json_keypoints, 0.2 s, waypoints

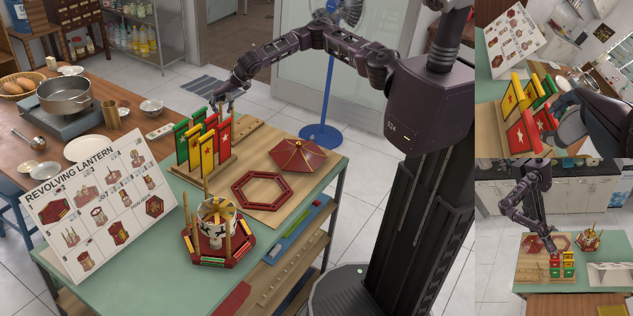R 442 -506 249, 2 3 -100, 88 -48 0, 29, tips 13 19 105, 20 61 106, 6 60 105, -8 34 55, -18 33 50. Base. Camera 894 700 1049, -30 -72 -62, -92 39 0
{"arm": {"points": [440.2, -509.2, 369.0, 420.4, -494.1, 249.1, 463.8, -517.6, 249.1], "thumb": [12.8, 18.5, 104.7], "index": [19.9, 60.7, 105.8], "middle": [5.6, 60.3, 105.3], "ring": [-8.1, 33.7, 55.3], "little": [-17.8, 32.9, 50.1]}, "base": [0.0, 0.0, 0.000]}

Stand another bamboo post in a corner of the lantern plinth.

{"arm": {"points": [405.0, -554.3, 358.1, 384.9, -539.6, 238.1, 428.2, -564.0, 238.1], "thumb": [12.8, 17.7, 105.1], "index": [19.9, 60.7, 105.9], "middle": [5.6, 61.1, 105.2], "ring": [-8.2, 33.9, 54.8], "little": [-17.7, 33.0, 50.1]}, "base": [0.1, -0.1, 0.000]}
